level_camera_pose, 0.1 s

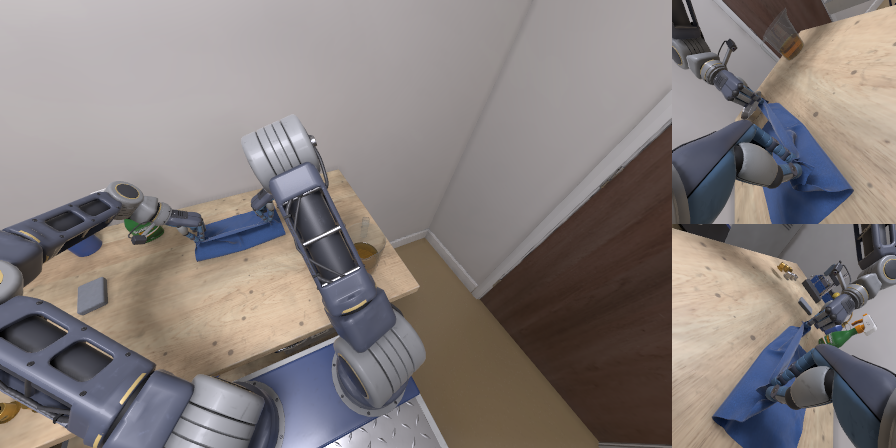R -231 590 536, 0 100 0, -92 0 -39, 0, tips 13 31 105, 14 42 105, 5 38 53, -8 36 47. L -423 590 455, 1 100 0, -92 1 -39, 0, tips 12 -30 105, 14 -42 105, 5 -38 53, -8 -36 47. Camera 682, 0 75 66, 100 0 0
R442647384500600500408500461000t500500500i500500500m500500500r500500500 L394647364501600500408501461000t500500500i500500500m500500500r500500500

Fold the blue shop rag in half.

R439651392500600500408500461000t502520492i503481491 L391651372500600500408500462000t503480492i503517492r500501501
